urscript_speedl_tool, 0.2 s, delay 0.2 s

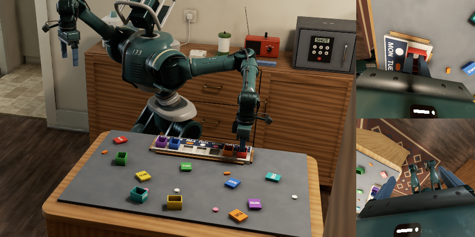R -425 609 1842, 0 100 0, -54 0 84, 110. L 262 858 1549, -1 100 0, -21 0 -98, 14. Base. Camera 905, 1 43 90, 100 -3 0

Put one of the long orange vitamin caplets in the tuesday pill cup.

speedl(in_tool([0.000, 0.000, 0.000, 0.00, 0.00, 0.00]), a=5) # right
rq_move(0) # right
speedl(in_tool([-0.022, 0.002, -0.072, 0.02, 0.01, 0.09]), a=5) # left
rq_move(224) # left
set_base([0.000, 0.000, 0.00])
